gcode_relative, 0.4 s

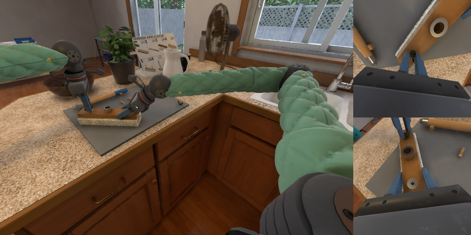R 706 -156 60, 48 66 -58, 81 -59 0, 48. L 787 -43 82, 0 0 -100, -98 20 0, 15. Base. Camera 136 -52 406, 68 -46 -57, -55 -83 0

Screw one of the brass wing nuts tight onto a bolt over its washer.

T1 G91 G1 X0.0 Y0.0 Z0.0 A0.0 B0.0 C0.0 S37.6
T2 G91 G1 X0.0 Y0.0 Z0.0 A0.1 B-0.1 C-34.1 S9.8
